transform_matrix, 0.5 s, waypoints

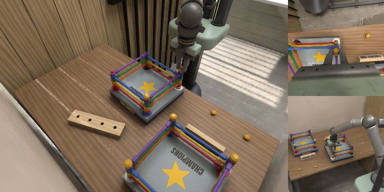R 490 246 173, 0 0 -100, 1 100 0, 22. Base. Camera 1035 531 654, -49 -46 -74, -67 74 -2
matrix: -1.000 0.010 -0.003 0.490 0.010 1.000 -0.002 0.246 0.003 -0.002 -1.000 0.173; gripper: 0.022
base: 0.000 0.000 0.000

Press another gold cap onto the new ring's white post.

matrix: -1.000 0.010 -0.002 0.490 0.010 1.000 -0.002 0.247 0.002 -0.002 -1.000 0.161; gripper: 0.000
